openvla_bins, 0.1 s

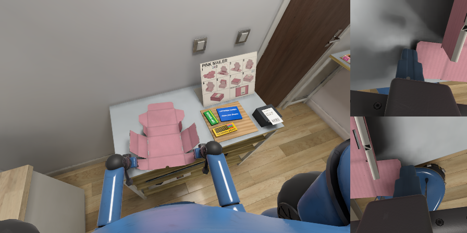R 128 220 889, -17 34 92, 98 -4 19, 0. L -225 263 861, 10 31 95, 98 -20 -4, 0. Base. Head -8 56. Camera 887, 0 -57 -83

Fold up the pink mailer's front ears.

126 126 126 125 118 134 0 130 125 125 129 138 121 1 128 128 128 128 128
